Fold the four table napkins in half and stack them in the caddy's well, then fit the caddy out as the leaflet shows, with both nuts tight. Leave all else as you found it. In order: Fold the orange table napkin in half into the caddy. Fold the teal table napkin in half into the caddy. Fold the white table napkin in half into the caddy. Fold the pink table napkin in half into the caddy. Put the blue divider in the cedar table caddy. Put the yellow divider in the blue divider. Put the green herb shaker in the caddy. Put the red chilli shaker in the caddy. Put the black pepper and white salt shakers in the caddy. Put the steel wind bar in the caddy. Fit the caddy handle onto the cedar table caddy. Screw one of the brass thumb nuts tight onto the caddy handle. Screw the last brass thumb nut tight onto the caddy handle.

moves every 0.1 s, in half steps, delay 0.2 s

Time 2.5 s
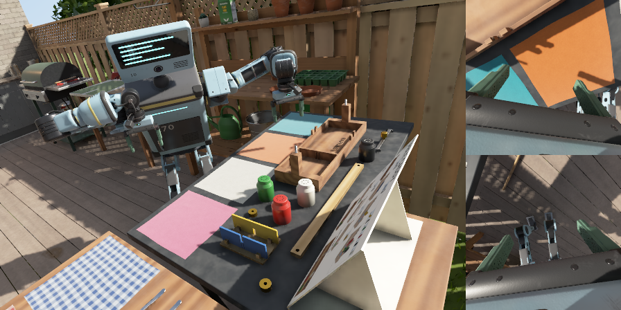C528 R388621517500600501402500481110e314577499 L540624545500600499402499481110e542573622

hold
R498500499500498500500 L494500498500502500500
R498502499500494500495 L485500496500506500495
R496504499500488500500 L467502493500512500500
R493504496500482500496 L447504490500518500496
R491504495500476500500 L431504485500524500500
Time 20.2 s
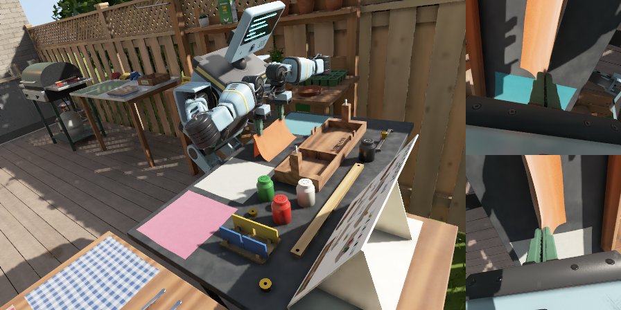C528 R507629529500600500578499437002e457591472 L534628562500600500422500562002e593587610

R544446491494500492500e520450512 L546446490494500492500
R550448491492500490500e519448513 L553448489494500490500e504456530
R553450488492500490500e523460515 L555452488492500490500e503450536
R556458486492500490500e523462515 L558458487492500490500e503462534
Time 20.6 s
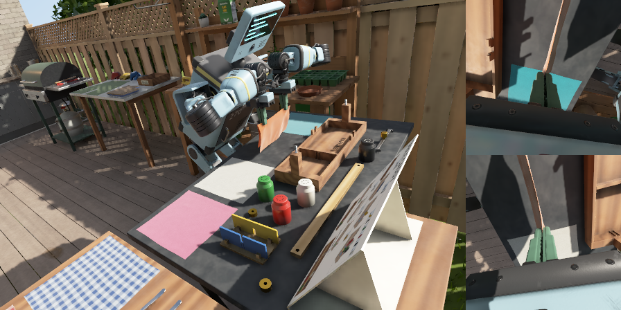C528 R514618528505600496578494438002e461581474 L541617561505600496422506562002e594576615

R561470483492500490500e519462515 L561470483492500490500e507484527
R564482478492500490500e523474515 L563482480492500490500e508496523
R568494477492500490500e528492512 L568494477492500490500e509504519
R569498475492500490500 L571500476492500490500e511510520
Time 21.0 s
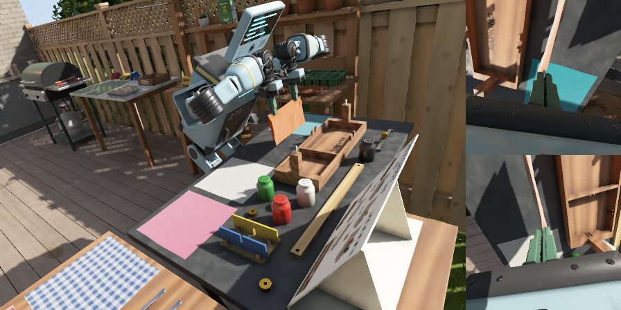C528 R528608524513599490577484438002e467571478 L554607557513599490423516562002e596568623

R569500475492500492500 L570502478492500490500e509506519
R569500475492500490500 L570500478494500490500
R571500476492500490500 L571500476494500490500
R569502473492500490500 L571502476492500492500
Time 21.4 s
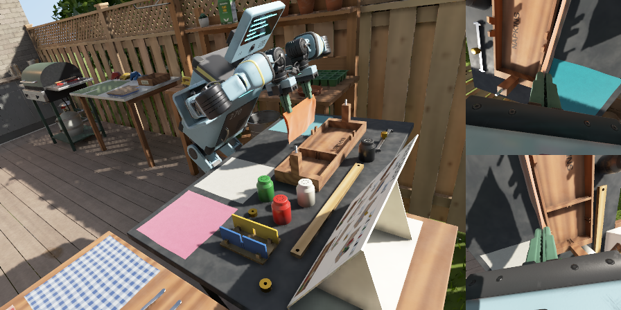C528 R543608519519597485576476439002e474571480 L569607552519597485424524561002e597570626

R569502475492500490500 L570502478492500490500
R571500476492500490500 L570500478492500490500
R569500473492500492500e533500517 L570500478492500490500
R569500475492500492500e530496519 L570502478492500490500
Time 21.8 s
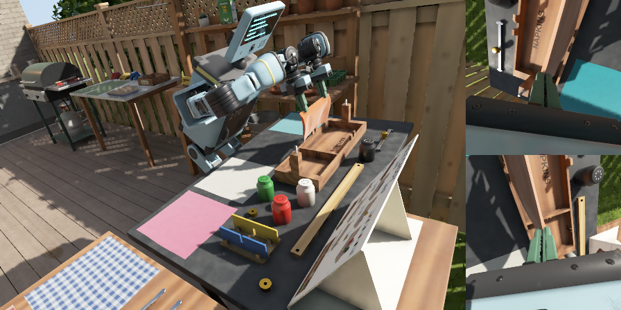C528 R558608514526595480574468441002e481572483 L584607547525595480426532560002e599572628

R562500477492500490500 L563502480494500492500
R553500481494500492500 L554500484494498492500
R537500485495502495500 L537498487
R522500489 L523500492497500495500
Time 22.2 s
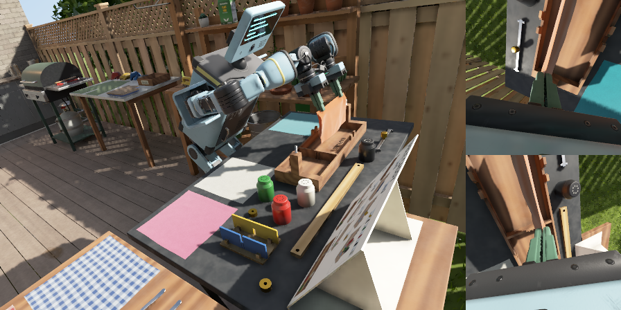C528 R571608509531592475572460443002e488572487 L598607542531592476428539558002e600574629

R508500494499500498500 L511500497
hold
R499502498 L500500500
hold
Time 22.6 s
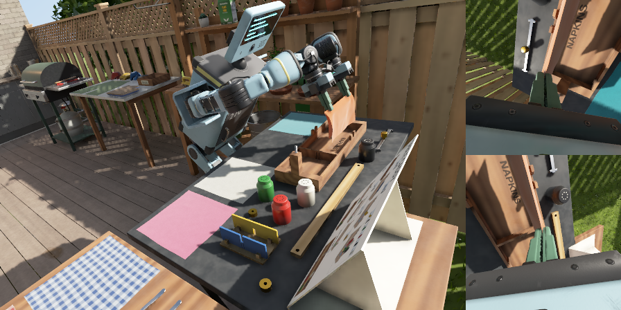C528 R576608507533591474571458443002e489572488 L602607540533591474429542557002e600575629

hold
hold
hold
hold
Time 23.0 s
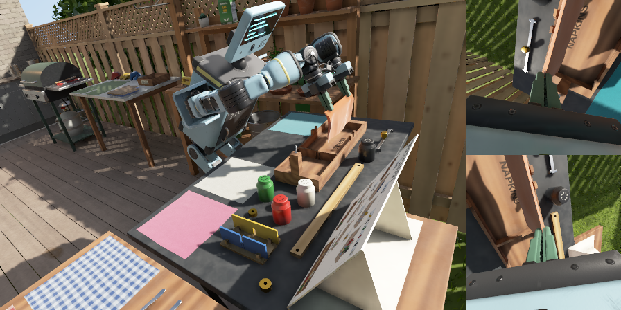C528 R576608507533591474571458443002e489573488 L602607540533591474429542557002e600575629

hold
hold
hold
hold
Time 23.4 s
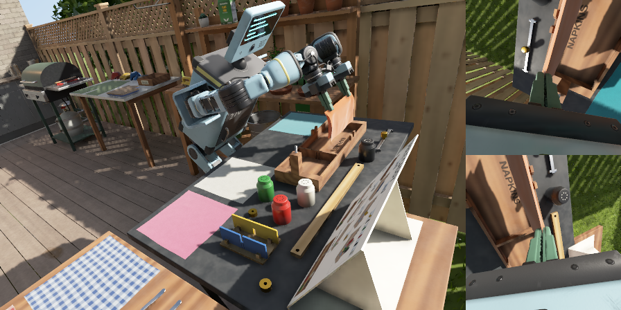C528 R576608507533591474571458443002e489573488 L602607540533591474429542557002e600575629

hold
hold
hold
hold
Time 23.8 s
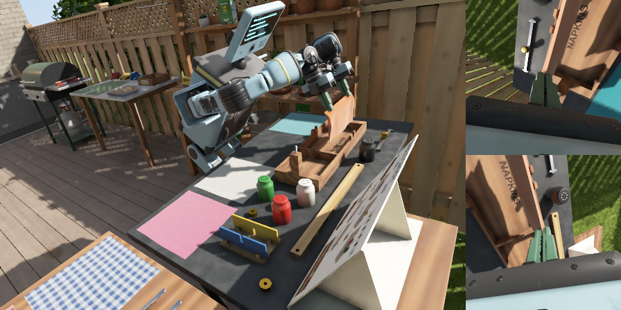C528 R576608507533591474571458443002e489573488 L602607540533591474429542557002e600575629

hold
hold
hold
hold
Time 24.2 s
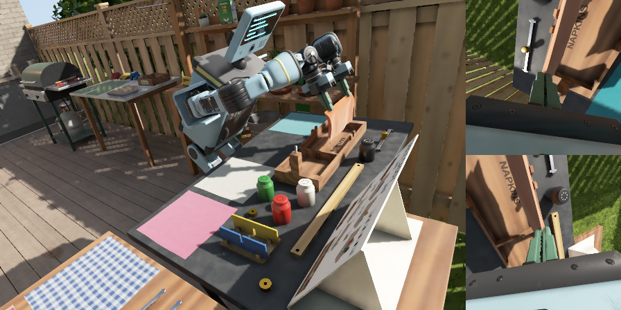C528 R576608507533591474571458443002e489573488 L602607540533591474429542557002e600575629

hold
R501506496498502499500 L502504499
R506510493 L505510495499500498500e500500500
R511520489497500497500 L513520489497500495500e501504498
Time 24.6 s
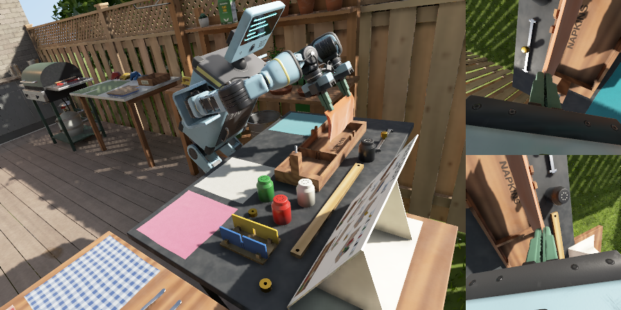C528 R576608507534590473570457443002e489573488 L603607540533591474429542557002e600575629

R519528482495500495500 L521526485495498495500e502512499
R522536479494500492500 L522534481494498492500e503518497
R522540479492500492500 L521540483492500490500e504520499
R514544485492502490500 L516540488492500490500
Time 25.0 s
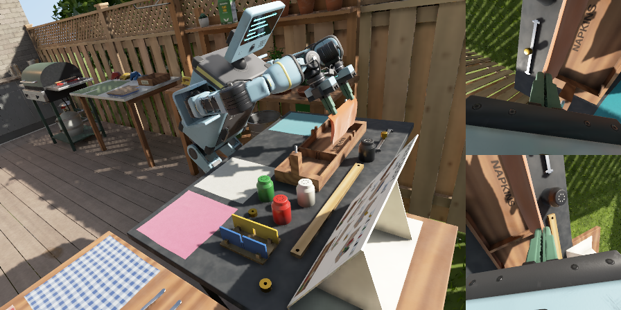C528 R580612504536589471569454445002e490574488 L606611537536589471430546555002e600576628

R507540489492502490500 L510538492492500492500
R499540496492500492500 L501540498494500492500
R496538501493500494500 L495538503494500492500
R488534507497502495500 L489534509
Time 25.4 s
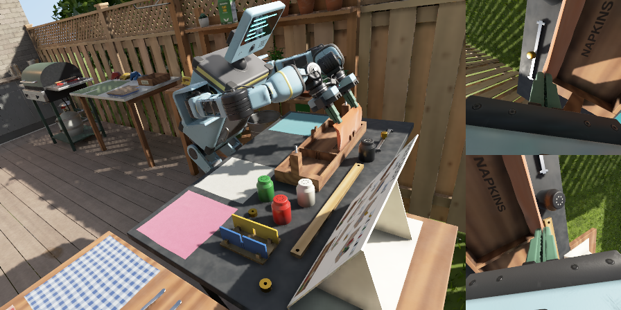C528 R582622502542584466565445448002e490580486 L609621535542584466434554552002e601581629

R483530510499500498500e490506491 L484528512497498497500
R480526513499500498500 L481524516
R477524515 L479524517500500500500
R477522515 L478522519
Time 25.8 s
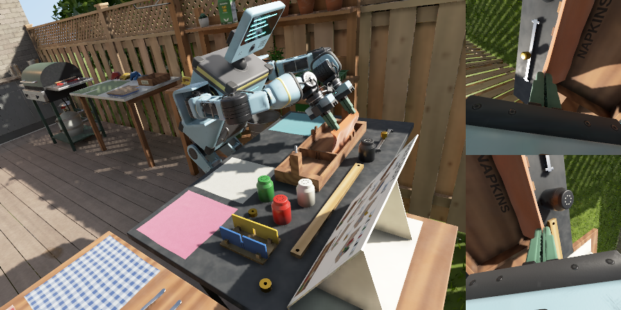C528 R580628504545582464564443449002e488583485 L606627537545582464436557551002e602585631

R477522515 L478522519
R477524517 L479522517
R477524517 L479524517
R477522517 L476522518
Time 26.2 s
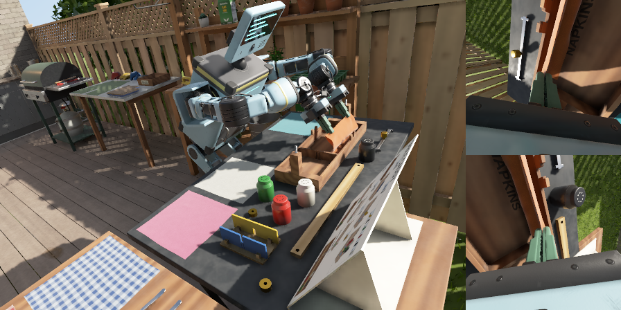C528 R576632507545582464564442449002e487584484 L602631540545582464436557551002e603586633

R477522517 L476522518e501502504
R477522515 L479522517
R477522515 L479522517
R479522517 L479522517
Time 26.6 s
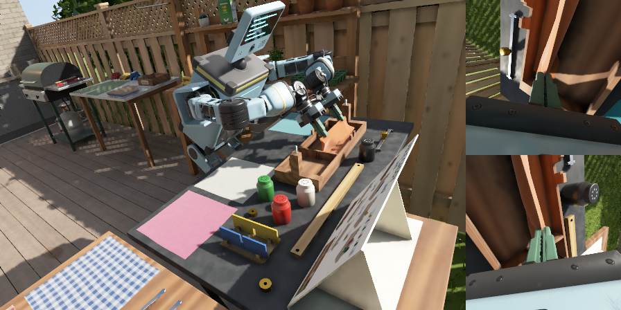C528 R570637511545582464564443449002e485587483 L597636544545582464436557551002e604588635

R479522517 L479522517
R479522515 L478522519
R479522515 L479520517
R479520515 L481518516
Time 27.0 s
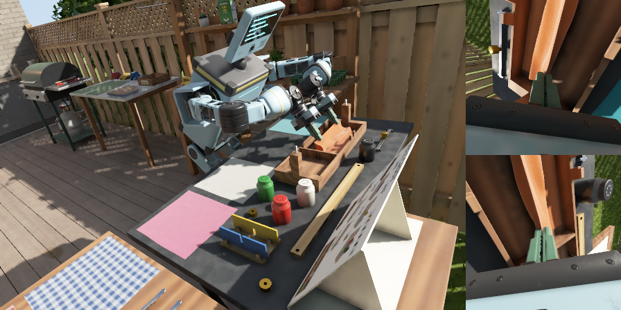C528 R566642515545582464564443449002e485590482 L592641548544582464436557551002e604591636

R482516512e498500499 L484518514
R490512508 L489512509
R493508504 L495506505
L497504503
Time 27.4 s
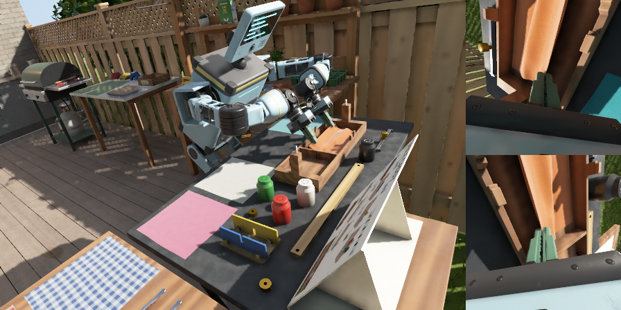C528 R563645517545582464564443449002e484591482 L589644551544582464436557551002e604592637

hold
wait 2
R500498500
R498498501 L499498502
R495496503 L497496503
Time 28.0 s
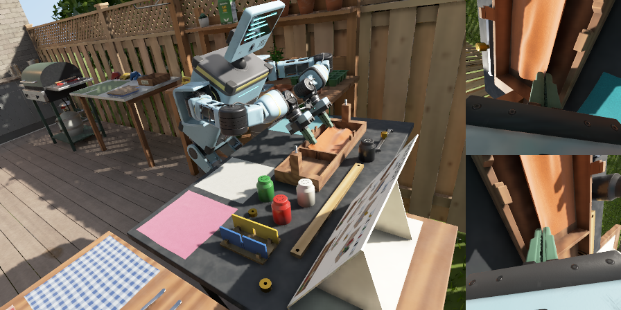C528 R562646518545582464564443449002e484591482 L588645551544582464436557551002e604593637

R495494505 L495494505
R492492506 L494492507
R492492506 L494492509501500498500
R492492506 L494492507
